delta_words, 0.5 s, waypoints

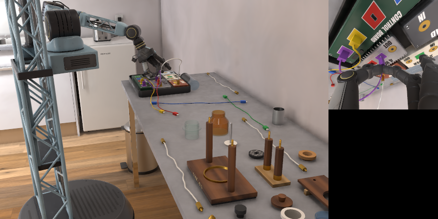R -62 513 2038, 44 89 -11, 51 -15 85, 0, tips 0 -12 158, 30 102 173, 0 6 160, -30 101 173. Base. Camera 599, -1 33 94, 100 3 0

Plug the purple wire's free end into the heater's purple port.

R right 1 down 14 near 2 tipaway 0t500503498i500505497m500495497r500507497 B500500500
